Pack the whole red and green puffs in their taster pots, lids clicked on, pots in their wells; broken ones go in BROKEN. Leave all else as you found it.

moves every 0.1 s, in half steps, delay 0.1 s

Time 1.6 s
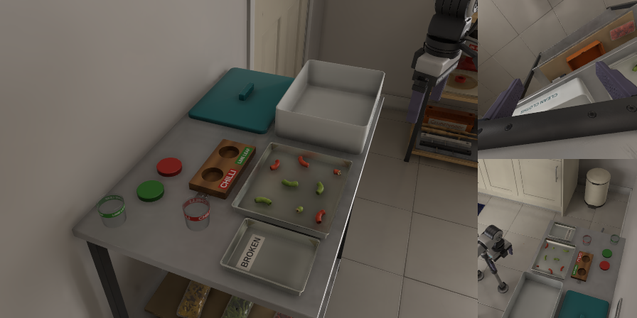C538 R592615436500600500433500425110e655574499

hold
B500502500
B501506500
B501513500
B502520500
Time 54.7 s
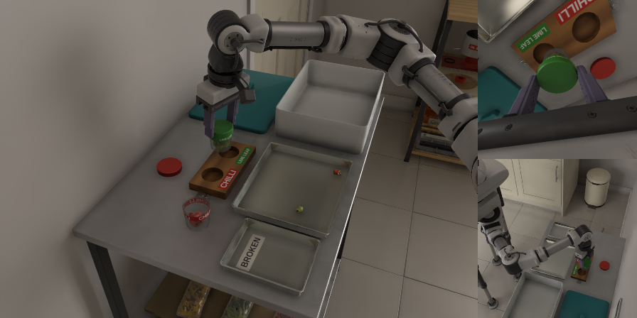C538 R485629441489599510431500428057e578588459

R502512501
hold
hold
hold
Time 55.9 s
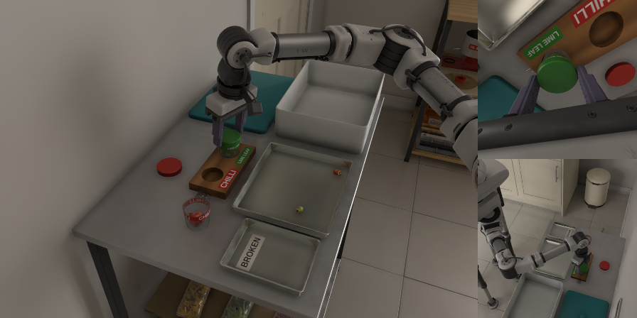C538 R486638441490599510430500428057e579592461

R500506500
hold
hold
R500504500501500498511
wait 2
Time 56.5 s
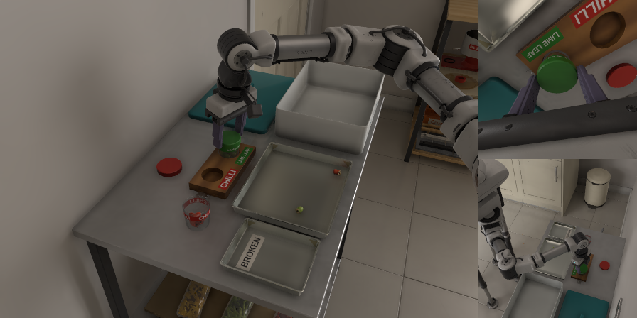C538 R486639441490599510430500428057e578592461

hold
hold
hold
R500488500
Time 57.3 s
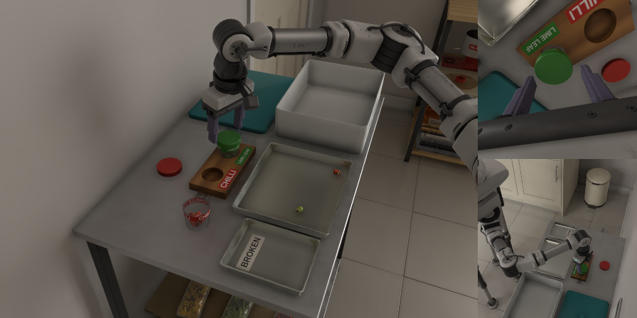C538 R480633440492599508430500428068e572590457

R365508462492500490500
R376522464492500490500
R399540469491500492500
R434544481494500494500
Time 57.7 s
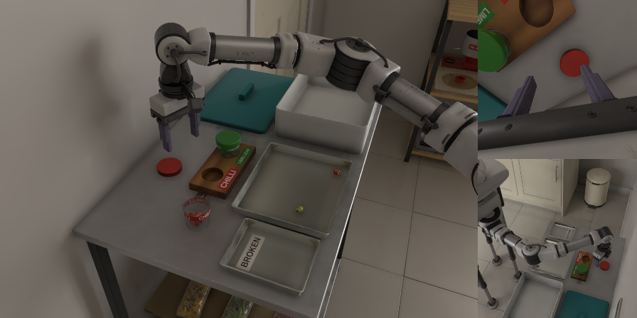C538 R456638432499600501430500428068e545593439

R469526492
hold
R499500502
hold
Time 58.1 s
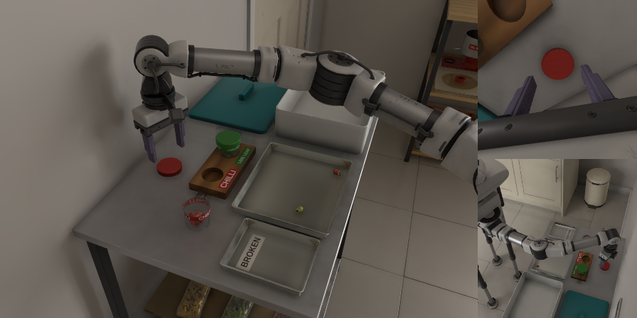C538 R452641431500600501430501428068e541595435

hold
R501522498
R499542497
R499550497
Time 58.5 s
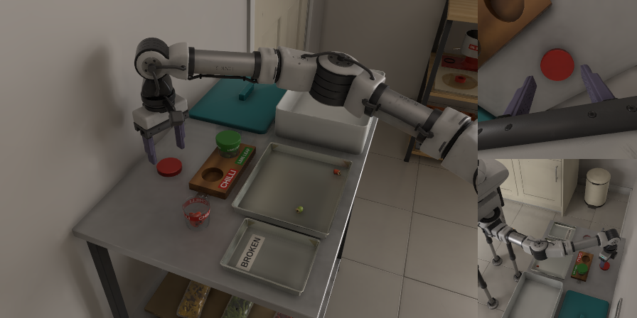C538 R451645431500600501430501428068e541597435

R500542500
R500528500
R500518500
R501510498
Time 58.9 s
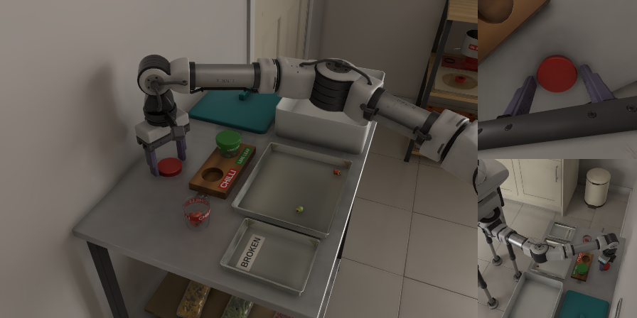C538 R451651431500600501430501428068e542600436

hold
R500500500
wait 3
R500500500500500500460
R500500500500500500460
R500500500498500499460
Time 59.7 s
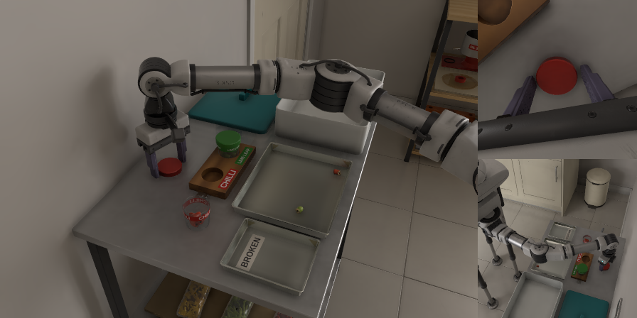C538 R452652431500600501430501428068e542600437

hold
R500500500500500500460
R500500500500500500490
R501478498502500501490
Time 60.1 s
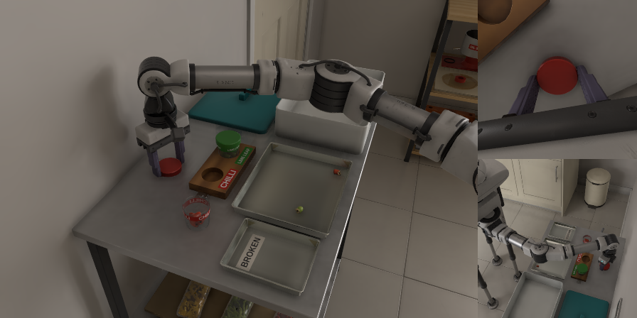C538 R452652431500600500430500428058e542601436

R503440492502500504490
R512410474506500506500
R526404448506500506500
R540428419506500506500
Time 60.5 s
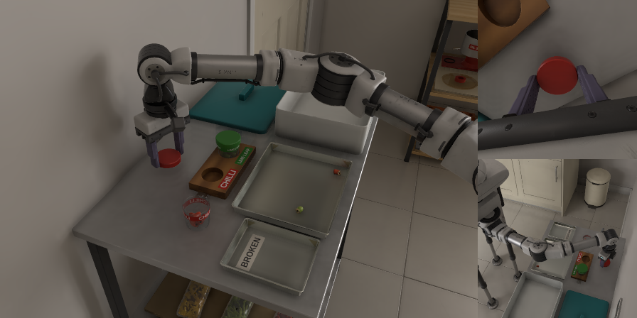C538 R453639428497600503430500428058e544592438

R552464396506500506500
R558492383507500507500e521490518
R560500379507500507500e511494509
R557502384506500506500e503490499
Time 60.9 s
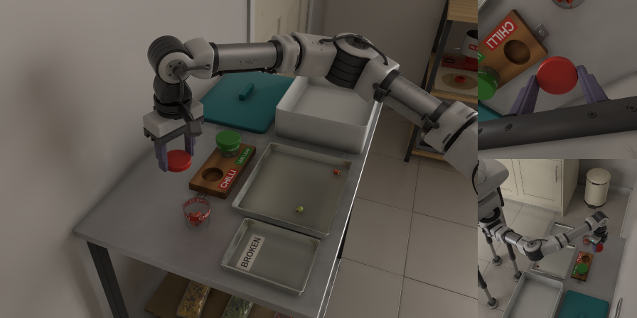C538 R462632410493599507430500428058e549588441

R550502395504500505500e496484491
R537510424
R517520461
R504524490500500500500
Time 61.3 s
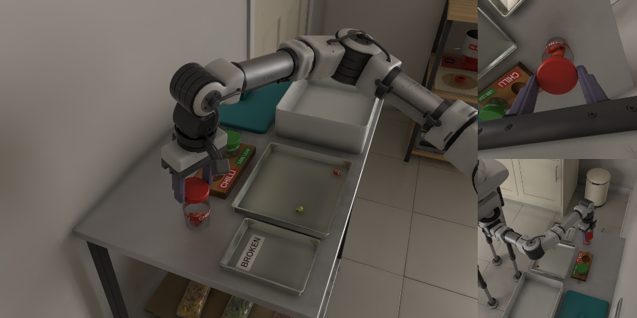C538 R473633388489599511430500428058e548586440

R500518500
R500508500
hold
hold
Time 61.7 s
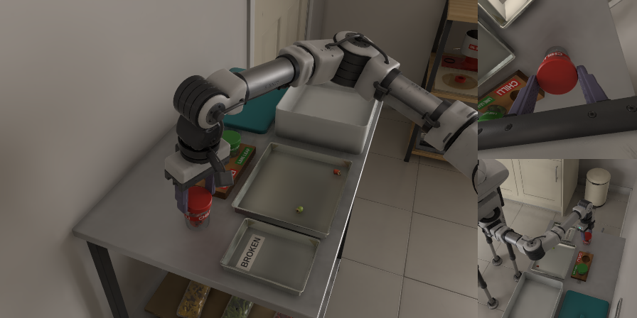C538 R473636388489599511430500428058e548587440

hold
R500508500
R499516502
R497516505
R495508508
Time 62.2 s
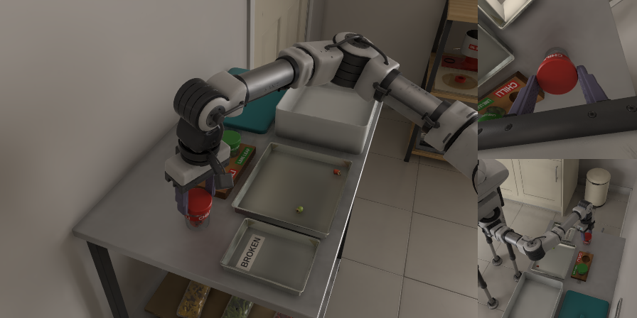C538 R473638388489599511430500428058e548589440

R494502506497500498500
R495504504494500494500
R497506501487500487500
R500506500481500481500
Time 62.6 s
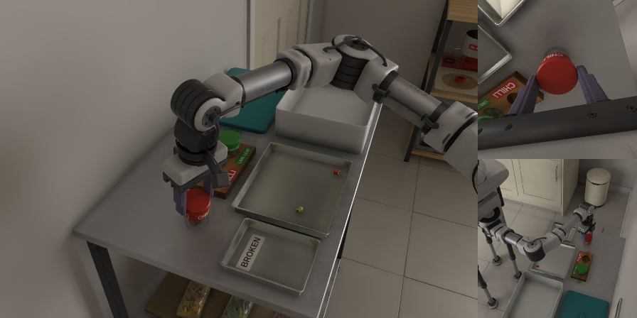C538 R472639389492599508430500428058e547590440

R500504500484500485500
hold
hold
hold
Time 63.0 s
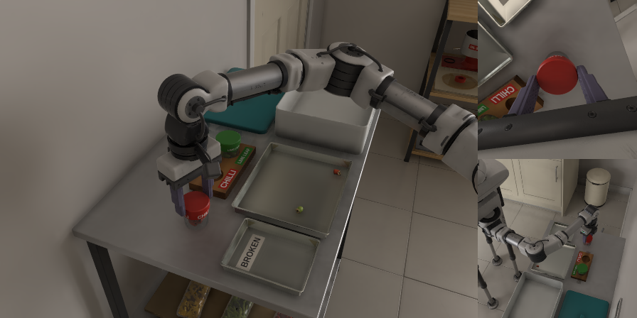C538 R472640389500600499430500428058e546593440

R500508500
R502514501
R500520500501500498500
R500526500501500498500
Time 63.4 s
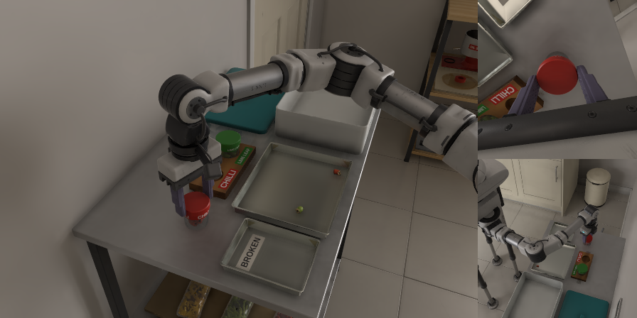C538 R472640389499600500430500428058e546593440

R500528500
R500528500
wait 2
R500508500
R501484506
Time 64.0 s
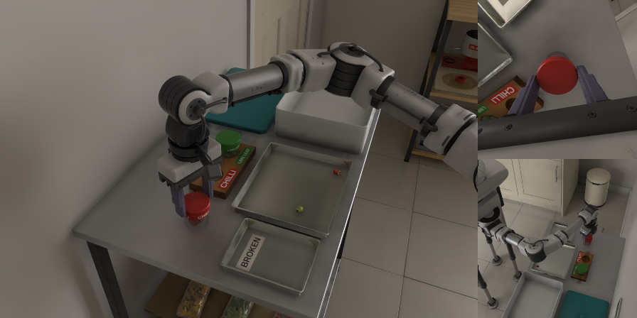C538 R472640389500600500430500428058e546593440

R506454532
R511430564
R518444599
R520472617
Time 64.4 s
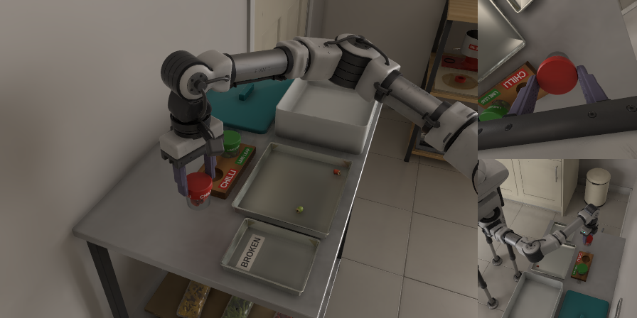C538 R474630400500600500430500428058e552588444

R522490618
R518498602
R511508561
R504514524
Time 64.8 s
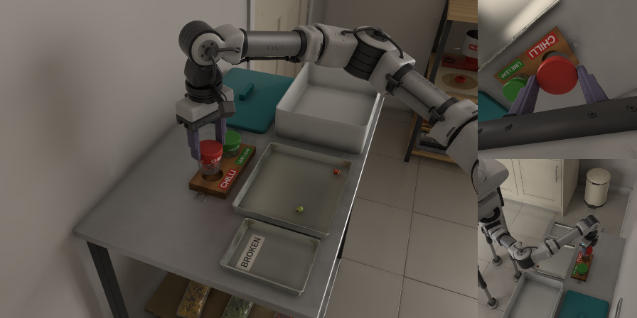C538 R477629420500600500430500428058e561589451

R501512503
hold
hold
hold
R501510498
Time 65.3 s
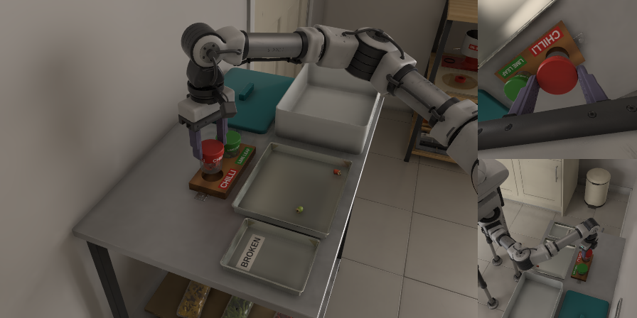C538 R477631421500600500430500428058e561590451

R502520497
R502526497
R501524498
R500522500
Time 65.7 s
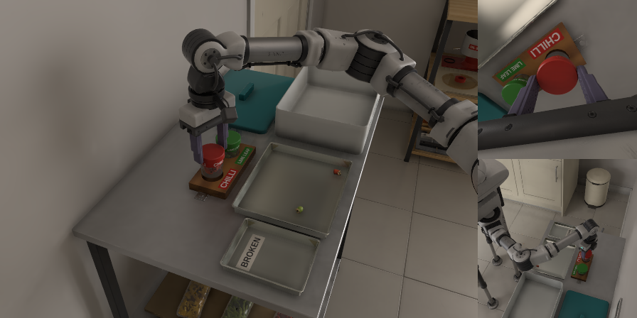C538 R478635420500600500430500428058e561592452

R500522500
R500518500
R500512500
R499506502
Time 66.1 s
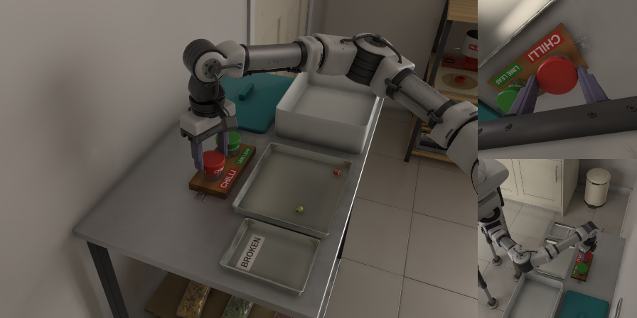C538 R478639420500600500430500428058e562594453

hold
hold
R500504500500500500510
hold
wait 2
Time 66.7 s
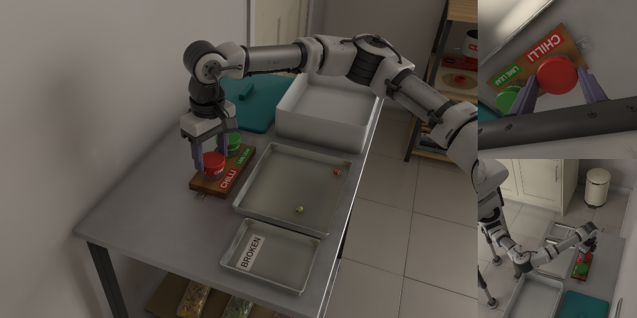C538 R478639420500600500430500428058e562594453

hold
hold
R500488500
R500468500
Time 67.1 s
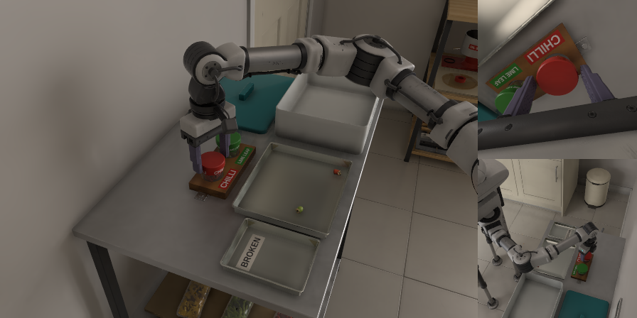C538 R478639420500600500430500428068e562594453

R500462500
R500476500
hold
hold
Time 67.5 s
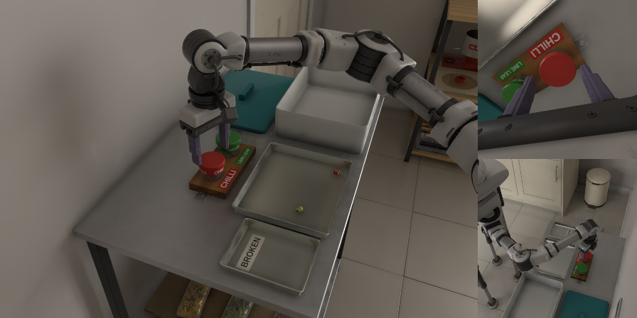C538 R478634420500600500430500428068e561591452

hold
R538502503500494500460
R579502505500486500460
R612500510500482500460
R624498510500478500460e611482545
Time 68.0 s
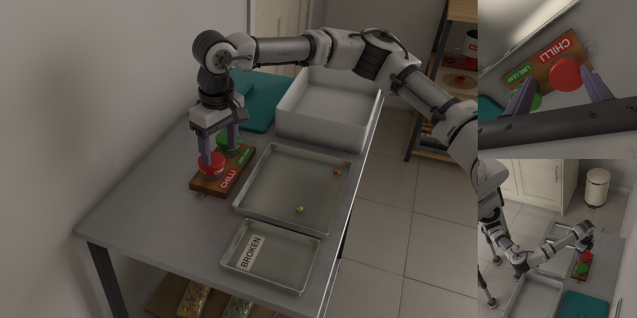C538 R488634421500600500435500424057e572591458

R631500510498476499471e620480538
R633498511498474499500e622490532
R633500511499474497500
R633500511499474497500
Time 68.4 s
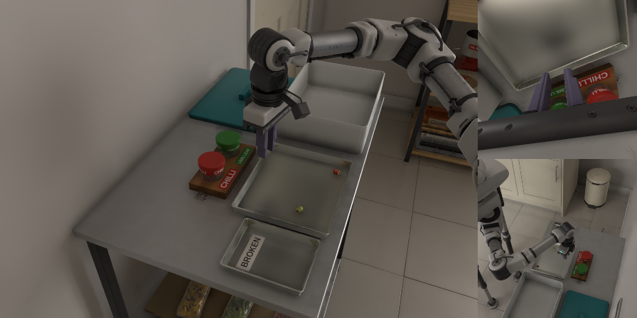C538 R514634423499600500449500414021e597589465

R634504509499476497500e633498507
R629510509498478499500e638494495
R611522509498480499500e620508491
R584530506498482499500e589532495
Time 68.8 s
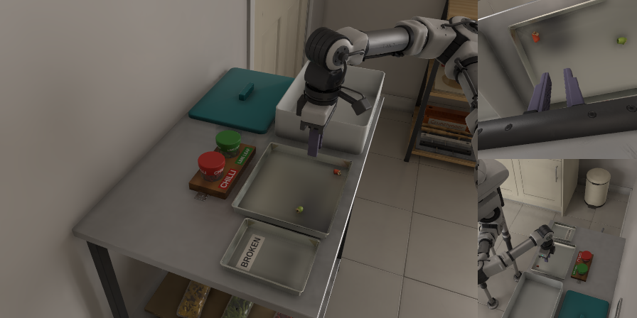C538 R540635425499600500463500407021e623591465

R548526502501488498500e547524497
hold
hold
hold
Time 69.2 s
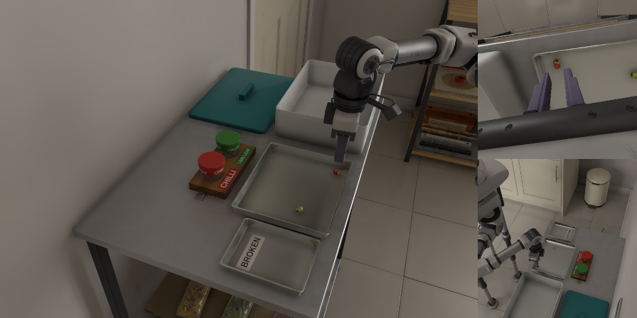C538 R548639426500600501470501405021e629594465

hold
hold
R501500503
hold
hold
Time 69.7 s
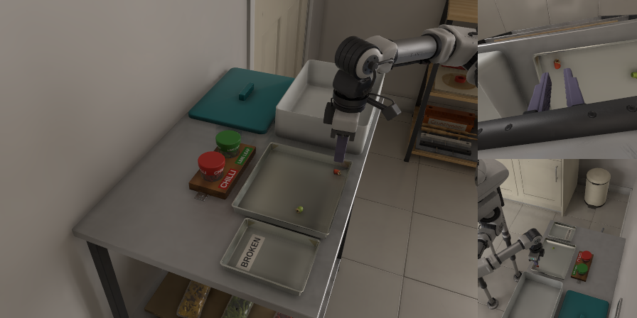C538 R548639426500600501470501405021e629594465

hold
R499524502498498499500
R499548502498494499500
R500556500
